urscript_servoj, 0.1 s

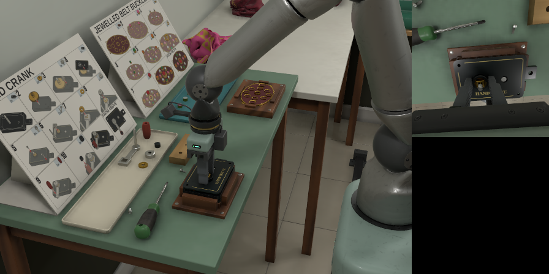R joints -29 16 -18 121 7 45 6, 441 91 66, 0 0 -100, 1 -100 0, 29. Torso joints 463. Camera 129 976 729, 28 -81 -52, -95 -32 -1
servoj([-0.5009, 0.2715, -0.3128, 2.1113, 0.1151, 0.7799, 0.1051])
rq_move(187)
set_torso([0.463])

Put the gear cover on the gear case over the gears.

servoj([-0.4996, 0.2815, -0.3104, 2.1177, 0.1176, 0.7625, 0.1034])
rq_move(255)
